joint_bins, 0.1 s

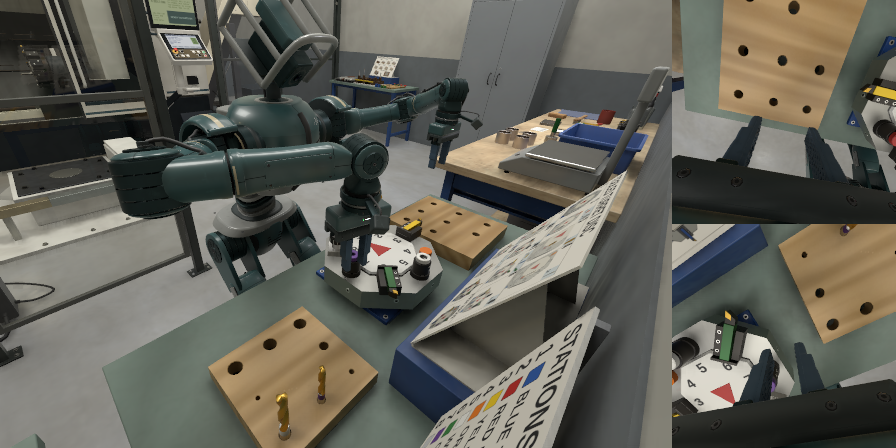R joints 108 46 -97 105 -76 92 -98, 439 -189 986, -1 0 -100, -39 -92 0, 26. L joints 102 70 -78 111 103 -110 35, 387 338 1037, -1 0 -100, -13 -99 0, 53. Torso joints 335. Base. Camera 687 -593 1350, -51 69 -51, 79 61 4

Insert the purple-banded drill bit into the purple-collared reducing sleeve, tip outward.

129 136 123 120 126 127 111 61 128 128 128 128 128 128 128 122 127 128 128 128
